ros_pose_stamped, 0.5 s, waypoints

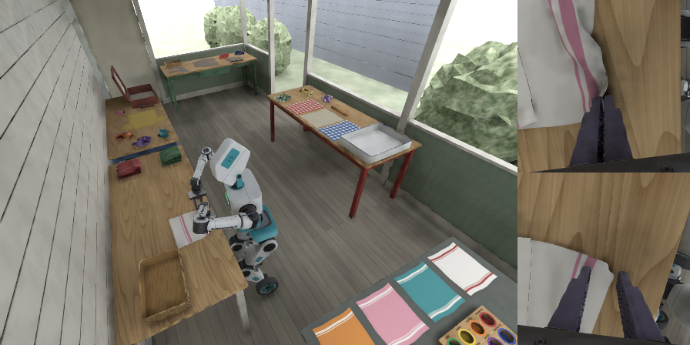R 355 -244 40, 8 4 -100, -98 -17 -9, 34. L 328 -3 20, 9 -1 -100, -98 -17 -8, 3. Base. Camera 264 1223 1506, -21 -74 -64, -95 31 -5
right_pose: {position: {x: 0.3553, y: -0.2443, z: 0.0398}, orientation: {x: -0.765, y: 0.643, z: -0.018, w: 0.040}}
right_gripper: {position: 0.0340}
left_pose: {position: {x: 0.3283, y: -0.0032, z: 0.0205}, orientation: {x: -0.765, y: 0.643, z: -0.035, w: 0.025}}
left_gripper: {position: 0.0028}
base: {forward: 0.0000, left: 0.0000, turn_left: 0.000}

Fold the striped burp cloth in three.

right_pose: {position: {x: 0.3528, y: -0.2415, z: 0.0283}, orientation: {x: -0.765, y: 0.643, z: -0.018, w: 0.040}}
left_pose: {position: {x: 0.3283, y: -0.0029, z: 0.0202}, orientation: {x: -0.765, y: 0.643, z: -0.035, w: 0.025}}
left_gripper: {position: 0.0057}
base: {forward: -0.0001, left: 0.0000, turn_left: 0.000}
